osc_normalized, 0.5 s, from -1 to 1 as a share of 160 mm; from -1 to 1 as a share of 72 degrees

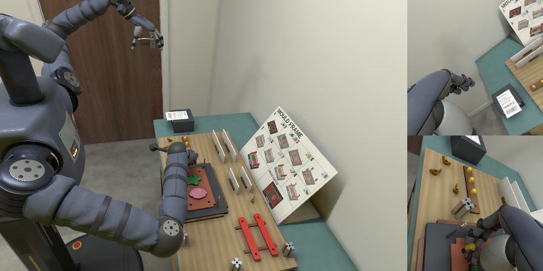R 483 76 70, 1 3 -100, 51 86 3, 4, tips 15 36 124, 25 55 126, 6 56 125, -10 42 56, -22 41 51. L 385 451 450, 0 0 -100, -100 0 0, 96, tips 15 12 123, 21 -106 124, 4 -106 125, -13 -107 122, -28 -104 102. Base. Camera 328 -667 847, 23 75 -62, 97 -24 7

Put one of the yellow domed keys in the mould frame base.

[-0.006, -0.004, -0.036, 0.000, 0.000, 0.000, 1.00, 0.006, 0.001, 0.005, 0.000, 0.000, 0.000, 0.000, 0.000, 0.000, 0.000, 0.000, 0.000, 0.000, 0.000, 0.000, 0.000, 0.000, 0.000, 0.000, 0.000, 0.000, -1.00, 0.000, 0.000, 0.000, 0.000, 0.000, 0.000, 0.000, 0.000, 0.000, 0.000, 0.000, 0.000, 0.000, 0.000, 0.000, 0.000, 0.000, 0.000]
